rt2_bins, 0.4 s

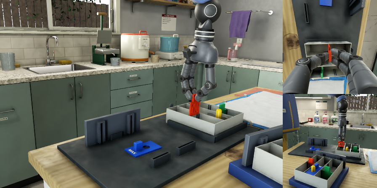R 869 -18 136, -2 8 -100, -28 96 8, 2, tips 0 -13 176, 15 11 178, -15 13 178. Camera 415 -683 333, 35 90 -25, 93 -36 2

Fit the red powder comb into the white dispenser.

0 128 128 121 128 128 128 255 128 128 128 128 128 128 128 128 128
